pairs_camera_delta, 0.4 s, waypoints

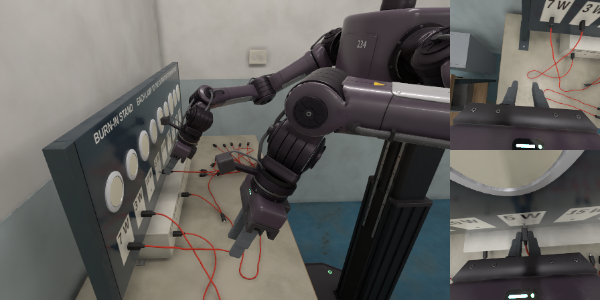R -189 64 819, -54 77 35, -3 -43 90, 12. L 20 165 439, -40 83 39, -3 -43 90, 30. Base. Camera 596, -1 -90 -43

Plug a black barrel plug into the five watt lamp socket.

R: position x=-21 y=-1 z=-2 rotation rx=-0.1 ry=-0.1 rz=+0.1 grip=-12 | L: position x=+1 y=-1 z=+0 | base forward=+0 left=+0 turn_left=+0.0
